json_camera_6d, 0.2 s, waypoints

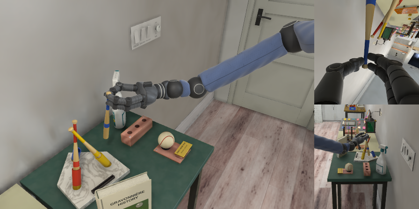R -165 -26 854, -89 14 -44, 42 66 -63, 6, tips 0 -17 176, 15 10 178, -15 13 178. Base. Camera 758, 1 -83 -56
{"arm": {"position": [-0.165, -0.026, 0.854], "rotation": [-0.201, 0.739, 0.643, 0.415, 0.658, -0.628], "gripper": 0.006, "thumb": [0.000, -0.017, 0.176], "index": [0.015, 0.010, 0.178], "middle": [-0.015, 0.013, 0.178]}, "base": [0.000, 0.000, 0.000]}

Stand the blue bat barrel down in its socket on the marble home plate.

{"arm": {"position": [-0.187, -0.006, 0.814], "rotation": [-0.289, 0.696, 0.657, 0.493, 0.696, -0.522], "gripper": 0.000, "thumb": [0.000, 0.006, 0.164], "index": [0.015, -0.008, 0.169], "middle": [-0.015, -0.007, 0.169]}, "base": [0.000, 0.000, 0.000]}
